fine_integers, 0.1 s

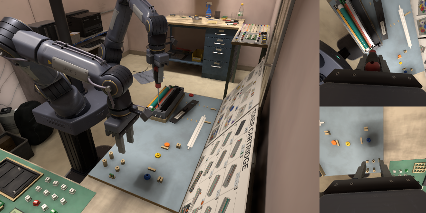R 504 -338 167, 0 0 -100, 1 -100 0, 40. L 447 25 225, 0 -1 -100, 82 -57 1, 33. Base. Camera 818 -738 636, -36 75 -55, 91 42 -2
50400,-33842,16675,31401,121,-34,4028,44683,2549,22516,27758,14583,-7,3261,0,0,0

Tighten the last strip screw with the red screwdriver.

50400,-33844,16667,31397,120,-32,4028,44592,2561,22353,23141,21179,14,0,2,-6,0
